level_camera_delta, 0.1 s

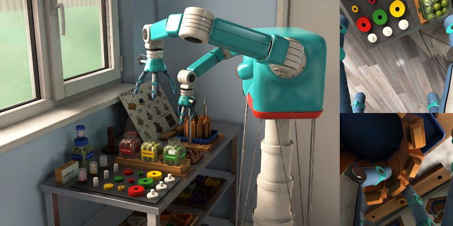R 76 621 2110, 0 100 0, -92 0 39, 20, tips 0 -17 123, 79 0 120, 0 17 123, -80 0 120. L -58 363 1611, 0 100 0, 5 0 100, 126, tips 0 73 123, 73 0 123, 0 -73 123, -73 0 123. Base. Camera 732, 0 27 96, 100 1 0

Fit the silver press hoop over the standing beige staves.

R500494500500500500502t500499500i511500493m500501500r490500494 L500500500 B500500500
